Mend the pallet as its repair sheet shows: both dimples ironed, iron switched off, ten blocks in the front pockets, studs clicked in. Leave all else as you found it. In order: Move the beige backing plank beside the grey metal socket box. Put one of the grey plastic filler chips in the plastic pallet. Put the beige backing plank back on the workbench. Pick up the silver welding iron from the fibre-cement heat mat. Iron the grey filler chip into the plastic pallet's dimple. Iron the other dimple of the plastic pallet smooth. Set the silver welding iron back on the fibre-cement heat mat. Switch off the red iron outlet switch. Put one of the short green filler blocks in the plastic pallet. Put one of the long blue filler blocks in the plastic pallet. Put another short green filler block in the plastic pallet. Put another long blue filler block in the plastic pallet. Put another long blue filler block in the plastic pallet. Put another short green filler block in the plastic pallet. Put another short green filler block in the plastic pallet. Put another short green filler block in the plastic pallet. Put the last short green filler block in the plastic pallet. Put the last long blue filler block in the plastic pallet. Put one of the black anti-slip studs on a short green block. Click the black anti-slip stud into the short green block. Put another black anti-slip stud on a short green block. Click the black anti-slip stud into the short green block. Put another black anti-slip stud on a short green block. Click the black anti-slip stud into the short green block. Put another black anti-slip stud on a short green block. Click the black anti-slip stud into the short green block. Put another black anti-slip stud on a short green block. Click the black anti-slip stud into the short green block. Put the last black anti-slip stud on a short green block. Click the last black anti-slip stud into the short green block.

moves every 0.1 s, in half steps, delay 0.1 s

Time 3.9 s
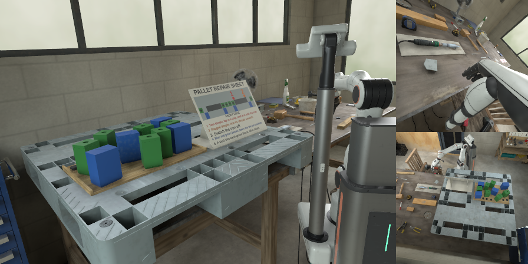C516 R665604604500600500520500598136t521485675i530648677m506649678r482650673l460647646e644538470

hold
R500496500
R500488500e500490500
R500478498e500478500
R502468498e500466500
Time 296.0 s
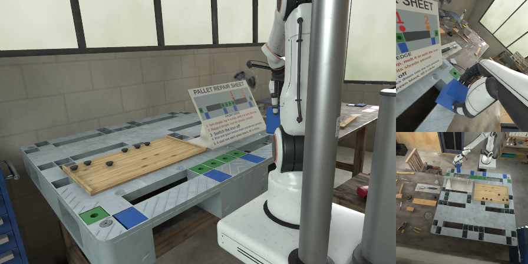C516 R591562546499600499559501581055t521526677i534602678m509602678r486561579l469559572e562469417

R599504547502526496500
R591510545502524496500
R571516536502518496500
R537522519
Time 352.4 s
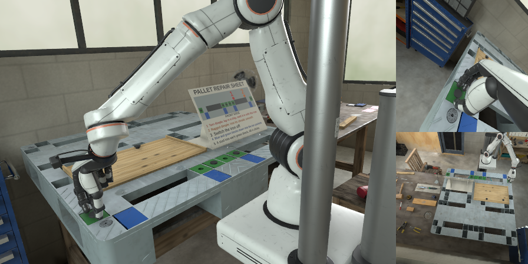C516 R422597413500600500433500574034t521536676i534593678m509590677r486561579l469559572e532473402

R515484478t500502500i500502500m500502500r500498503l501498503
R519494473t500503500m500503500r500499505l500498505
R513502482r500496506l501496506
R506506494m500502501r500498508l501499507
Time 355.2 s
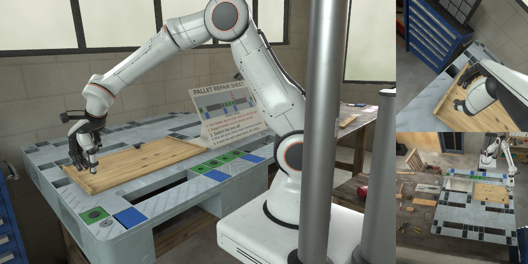C516 R398584464502600499422502562045t521534676i533599678m509600678r486557594l469555585e518480419

R457498599502492504500
R457498599502492504500
R457500599502494504500
R457506597502494502500
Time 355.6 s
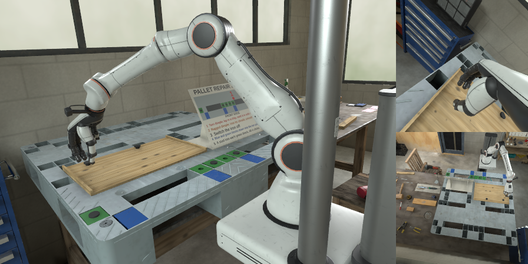C516 R390584483501600499419501558045t521534676i533599678m509600678r486557594l469555585e511487427

R461510591502494502500
R472514567500496504500
R483514541500498504500
R493510520502498504500
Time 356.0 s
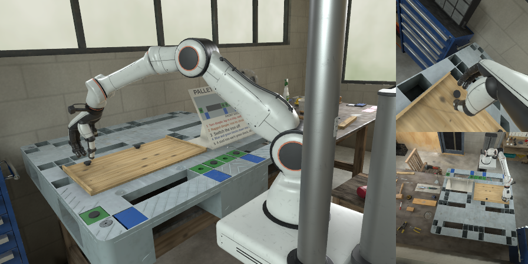C516 R382587500501600499416502555045t521534676i533599678m509600678r486557594l469555585e501499438

R496506508
R500502504
hold
hold
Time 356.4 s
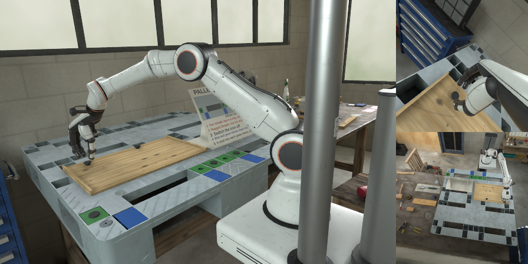C516 R381588503500600500416500554045t521534676i533599678m509600678r486557594l469555585e500502440

hold
hold
hold
R502496498
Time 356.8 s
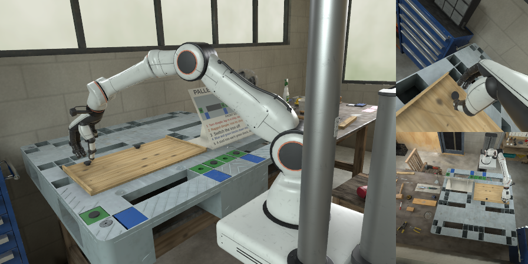C516 R381588502500600500416500554045t521534676i533599678m509600678r486557594l469555585e500502440

hold
hold
R504496500
hold
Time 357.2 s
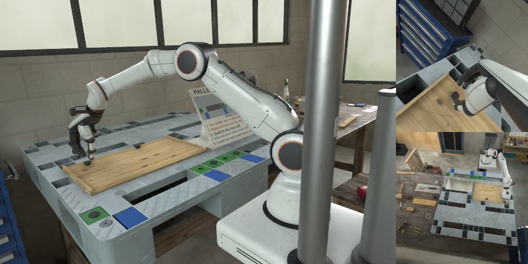C516 R381588502500600500416500554045t521534676i533599678m509600678r486557594l469555585e500502439

hold
R504510496
R506522494
R504528496
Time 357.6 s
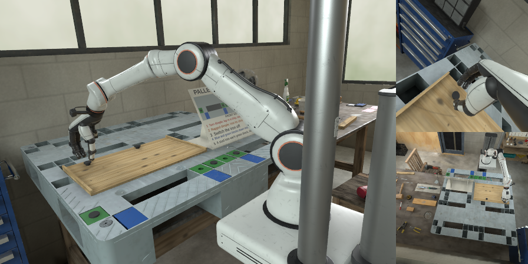C516 R381590502500600500416500554045t521534676i533599678m509600678r486557594l469555585e500502439

R504524498t500502500i500497500m500497500
R504516500t500508500i500492500m500491500
R504506500t500511500i500488500m500488500
R504502500t500511500i500488500m500488500
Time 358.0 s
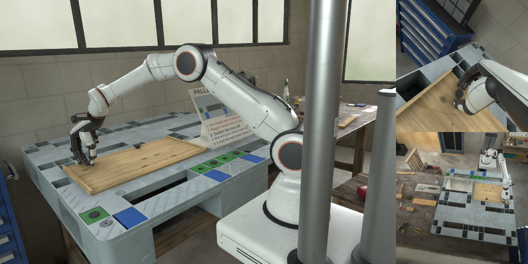C516 R381595502500600500416500554030t521541676i534591678m509591678r486557594l469555585e499502440

Rt500508500i500495500m500494500
Rt500500499i500500499m500499499
Rt501505498i499498499m499497498r500500498l501501498
R504496500t501509497i499495498m499495497r500500496l501501496
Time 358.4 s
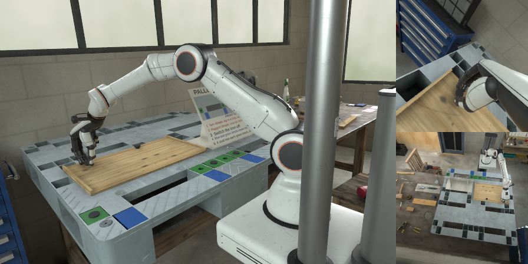C516 R381595502500600500416500554024t521543677i534588678m509588678r486557594l469555585e499502440

R508478500t501511497r500500496
R518458497500498500500t501512497i499494498m500494498r500500496l501501496
R544446493500494500500r500500496l501501496
R570450488500492500500r500500496
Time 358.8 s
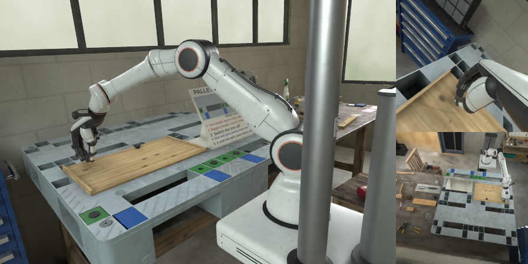C516 R384589501500600500415500553022t521544676i533587678m509587678r486557588l470557580e501500439

R594468485500488500500r500501496l500501497
R606488485500486500500r500501496l500501497
R612498483498486498500
R614498483498486498500r499501497l500501497
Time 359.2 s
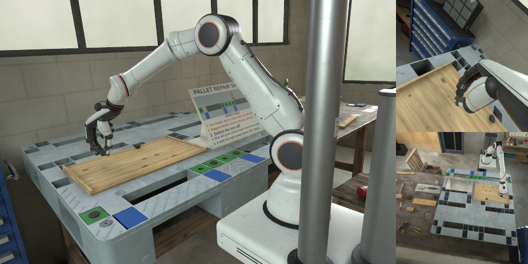C516 R406584497499600501410499544022t521544676i533587678m509587678r486558583l470558575e519483433

R612498483498486498500
R614500483498486498500r499502498l500501498
R614500483496486496500
R612498483496486496500
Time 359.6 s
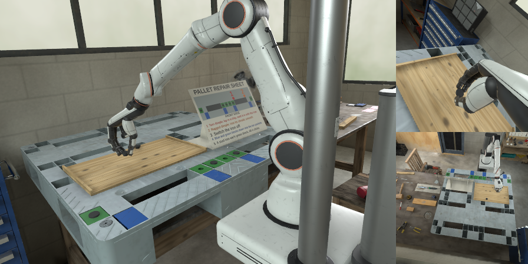C516 R427584494499600501407498536022t521544676i533587678m509587678r486559581l469559573e531476428

R612498483498484498500t500511497r500502499
R612500483498484498500
R612500483498486496500
R612500483498486496500
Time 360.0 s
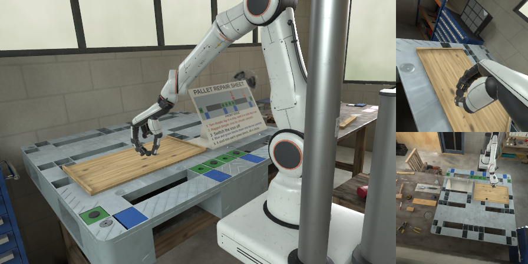C516 R453584490499600501403498524022t521544676i533587677m509587678r486561580l469559572e548470419

R611500481498486496500
R613500481498486496500
R614500483498486496500
R608504483496486496500
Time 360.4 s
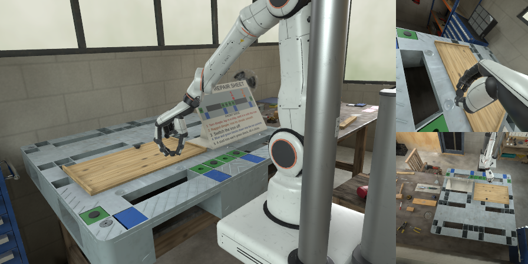C516 R474584486499600502401498516022t521544676i533587677m509587678r486561580l469559572e557468412

R600520485496486496500
R584538487498488496500
R558540492498492496500
R536534495
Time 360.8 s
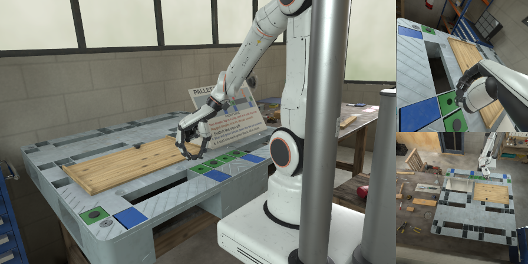C516 R494589482498600501400498507022t521544676i533587677m509587678r486561580l469559572e561468405

R520522497498498496500
R510512498
R504504500
hold
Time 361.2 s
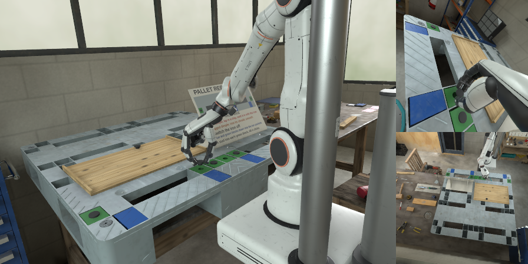C516 R497593482500600500400500505022t521544676i533587677m509587678r486561580l469559572e560468408

hold
hold
hold
hold
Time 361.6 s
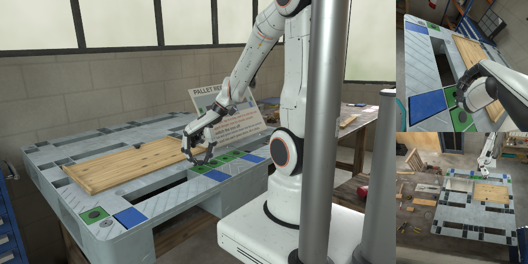C516 R497593482500600500400500505022t521544676i533587677m509587678r486561580l469559572e560468408

hold
R500500500
hold
hold
